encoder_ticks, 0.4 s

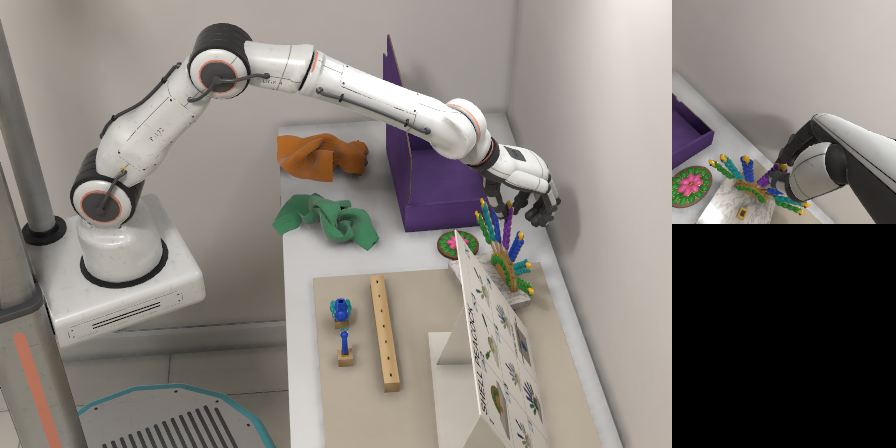R joints 29 36 79 19 38 -48, 756 -288 204, 4 7 -100, 99 -16 3, 15, tips 29 54 177, 30 79 176, 6 102 178, -17 103 172, -39 106 155. Torso joints 538. Base. Camera -169 -1510 1440, 32 70 -64, 90 -44 -3
2378,2454,2942,2268,2485,1498,15,29,54,177,30,79,176,6,102,178,-17,103,172,-39,106,155,538,0,0,2048

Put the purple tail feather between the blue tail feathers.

2378,2455,2944,2272,2480,1496,0,34,58,172,29,74,172,6,102,178,-17,103,172,-39,106,155,538,0,0,2048
